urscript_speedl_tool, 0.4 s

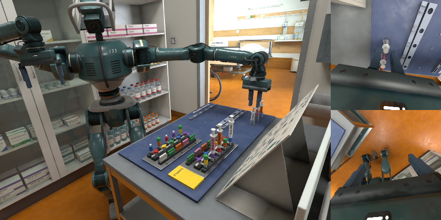R -483 153 754, 0 100 0, -97 0 -23, 110. L 396 344 864, 0 100 0, -68 0 73, 24. Base. Camera 465, -3 37 93, 100 7 0

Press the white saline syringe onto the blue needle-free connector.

speedl(in_tool([0.000, 0.000, 0.000, 0.00, 0.00, 0.00]), a=5) # right
rq_move(0) # right
speedl(in_tool([0.001, 0.000, 0.057, 0.00, 0.00, 0.00]), a=5) # left
rq_move(200) # left
set_base([0.000, 0.000, 0.000])
